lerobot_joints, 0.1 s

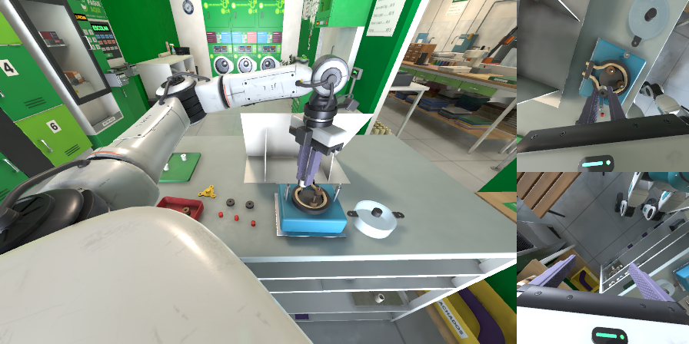R joints -27 125 49 99 -56 100 -145, 397 -333 1138, 0 0 -100, 0 100 0, 128. L joints 100 49 -86 97 -82 100 38, 472 250 1003, 0 0 -100, -20 -98 0, 21. Torso joints 343. Base. Head 48 39. Camera 127 64 1323, 52 58 -63, 74 -67 0
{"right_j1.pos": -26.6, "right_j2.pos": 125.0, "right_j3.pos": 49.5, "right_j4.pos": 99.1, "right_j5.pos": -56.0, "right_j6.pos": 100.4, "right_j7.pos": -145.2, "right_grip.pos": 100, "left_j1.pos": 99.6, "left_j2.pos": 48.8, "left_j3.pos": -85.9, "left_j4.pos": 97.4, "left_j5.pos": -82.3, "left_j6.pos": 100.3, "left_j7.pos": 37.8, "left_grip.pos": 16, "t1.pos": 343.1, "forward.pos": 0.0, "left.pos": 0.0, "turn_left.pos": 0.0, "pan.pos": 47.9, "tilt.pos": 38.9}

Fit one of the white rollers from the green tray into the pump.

{"right_j1.pos": -26.6, "right_j2.pos": 125.0, "right_j3.pos": 49.5, "right_j4.pos": 99.1, "right_j5.pos": -56.0, "right_j6.pos": 100.4, "right_j7.pos": -145.2, "right_grip.pos": 100, "left_j1.pos": 99.3, "left_j2.pos": 48.8, "left_j3.pos": -86.0, "left_j4.pos": 97.7, "left_j5.pos": -82.4, "left_j6.pos": 100.1, "left_j7.pos": 38.0, "left_grip.pos": 9, "t1.pos": 343.1, "forward.pos": 0.0, "left.pos": -0.1, "turn_left.pos": 0.0, "pan.pos": 47.9, "tilt.pos": 38.9}
